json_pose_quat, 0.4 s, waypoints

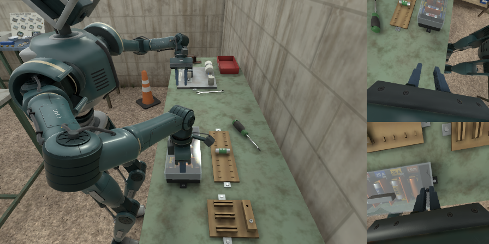R 410 -240 74, -1 -1 -100, 8 -100 1, 9. L 393 234 154, 0 -57 -82, -100 0 -1, 30. Camera 437 -706 623, -3 80 -61, 100 3 -2
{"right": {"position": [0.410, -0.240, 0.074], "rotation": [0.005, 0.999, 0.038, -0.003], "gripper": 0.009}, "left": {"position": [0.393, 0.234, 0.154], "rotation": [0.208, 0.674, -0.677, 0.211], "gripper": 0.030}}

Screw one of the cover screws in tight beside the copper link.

{"right": {"position": [0.411, -0.239, 0.073], "rotation": [0.008, 0.908, -0.420, 0.000], "gripper": 0.000}, "left": {"position": [0.393, 0.234, 0.153]}}
